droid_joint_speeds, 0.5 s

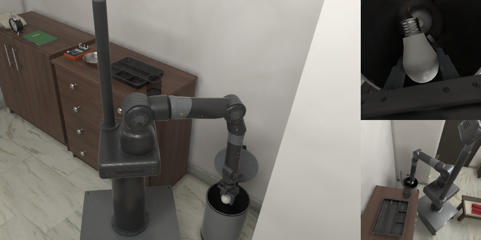R joints -6 90 0 88 -23 -1 -7, 536 54 343, 5 2 -100, 58 -82 2, 57. Camera 13 -1139 1780, 15 80 -58, 99 -15 6

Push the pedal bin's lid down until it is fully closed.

[0.00, 0.00, 0.00, 0.00, 0.00, 0.00, 0.00, 0.30]
